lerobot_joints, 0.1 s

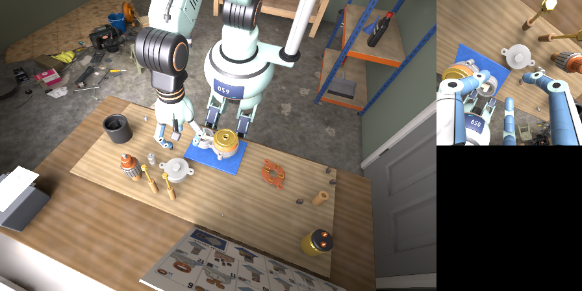R joints 1 20 100 2 50 87, 480 -3 962, 1 3 -100, 1 -100 -3, 61, tips 0 -45 147, 30 17 147, -30 17 147. Torso joints 251. Base. Camera 782 206 1438, -54 -17 -82, -36 93 4
{"j1.pos": 1.1, "j2.pos": 20.4, "j3.pos": 99.7, "j4.pos": 2.2, "j5.pos": 50.3, "j6.pos": 87.0, "grip.pos": 43, "thumb_x.pos": 0.0, "thumb_y.pos": -45.4, "thumb_z.pos": 146.6, "index_x.pos": 30.1, "index_y.pos": 17.4, "index_z.pos": 146.7, "middle_x.pos": -30.2, "middle_y.pos": 17.2, "middle_z.pos": 146.7, "t1.pos": 251.1, "forward.pos": 0.0, "left.pos": 0.0, "turn_left.pos": 0.0}

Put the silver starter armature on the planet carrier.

{"j1.pos": 3.2, "j2.pos": 22.5, "j3.pos": 95.7, "j4.pos": 2.0, "j5.pos": 52.3, "j6.pos": 85.1, "grip.pos": 34, "thumb_x.pos": 0.0, "thumb_y.pos": -33.2, "thumb_z.pos": 146.7, "index_x.pos": 26.0, "index_y.pos": 14.9, "index_z.pos": 146.7, "middle_x.pos": -25.6, "middle_y.pos": 14.7, "middle_z.pos": 146.7, "t1.pos": 251.1, "forward.pos": 0.0, "left.pos": 0.0, "turn_left.pos": 0.0}
